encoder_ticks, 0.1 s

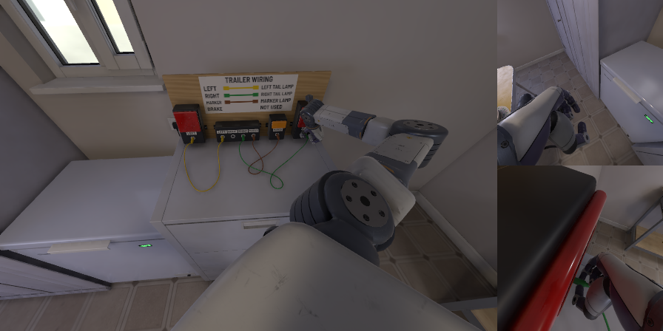R joints 106 109 -117 85 -124 73 -48, 282 -789 36, 44 -10 -89, -70 -65 -28, 1, tips 17 34 105, 19 57 107, 6 45 63, -10 43 56, -22 42 51. L joints 29 84 -21 128 67 -74 86, 473 349 174, 11 -38 -92, -81 -57 14, 10, tips 17 -29 107, 17 -65 108, 7 -44 74, -10 -40 66, -21 -39 60. Torso joints 873. Base. Head -53 46. Camera 98 -64 546, 42 -56 -72, -80 -60 0
3258,3294,722,3017,640,2879,1502,1,17,34,105,19,57,107,6,45,63,-10,43,56,-22,42,51,2381,3009,1810,3503,2806,1201,3025,10,17,-29,107,17,-65,108,7,-44,74,-10,-40,66,-21,-39,60,873,0,0,2048,1446,2569

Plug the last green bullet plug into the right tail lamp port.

3240,3347,738,3107,593,2890,1565,0,18,40,103,20,50,104,6,45,62,-10,43,56,-22,42,52,2377,3018,1810,3505,2810,1210,3026,10,17,-29,107,18,-65,108,7,-44,74,-10,-40,66,-21,-39,60,873,0,0,2048,1446,2569
